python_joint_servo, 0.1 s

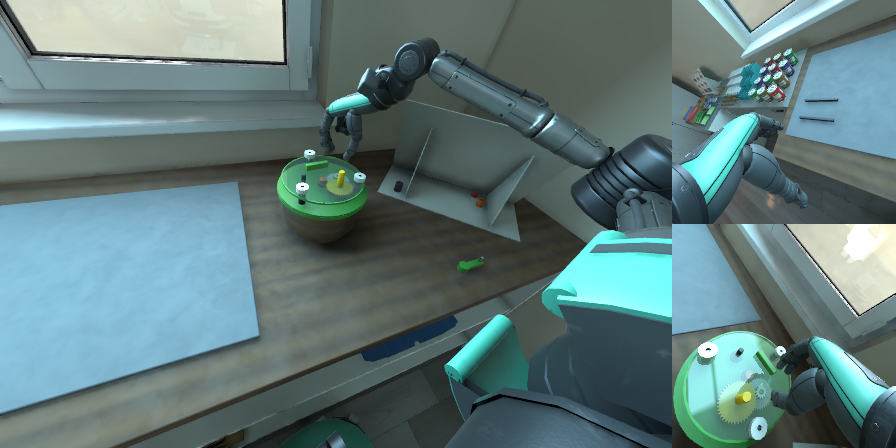R joints 101 81 -78 104 90 -62 5, 550 -356 190, 3 2 -100, 95 32 3, 32, tips 14 23 124, 24 70 126, 6 70 125, -10 40 66, -21 39 60. L joints 12 54 38 135 49 -115 38, 389 428 212, 0 0 -100, -86 -51 0, 96, tips 15 12 123, 21 -106 124, 4 -106 125, -13 -107 122, -28 -104 102. Torso joints 181. Base. Head -35 35. Camera 161 -50 448, 54 -47 -70, -56 -82 12
right.servo_j([1.763, 1.413, -1.361, 1.808, 1.572, -1.087, 0.089])
right.gripper.move(0.032)
right.move_thumb(0.014, 0.023, 0.124)
right.move_index(0.024, 0.070, 0.126)
right.move_middle(0.006, 0.070, 0.125)
right.move_ring(-0.010, 0.040, 0.066)
right.move_little(-0.021, 0.039, 0.060)
left.servo_j([0.216, 0.941, 0.660, 2.353, 0.863, -2.010, 0.657])
left.gripper.move(0.096)
left.move_thumb(0.015, 0.012, 0.123)
left.move_index(0.021, -0.106, 0.124)
left.move_middle(0.004, -0.106, 0.125)
left.move_ring(-0.013, -0.107, 0.122)
left.move_little(-0.028, -0.104, 0.102)
torso.move(0.181)
base.move(0.000, 0.000, 0.000)
head.move(-0.605, 0.610)

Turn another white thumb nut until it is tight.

right.servo_j([1.746, 1.368, -1.343, 1.713, 1.703, -1.101, -0.153])
right.move_thumb(0.014, 0.022, 0.124)
right.move_index(0.024, 0.070, 0.125)
right.move_ring(-0.010, 0.040, 0.065)
right.move_little(-0.021, 0.039, 0.059)
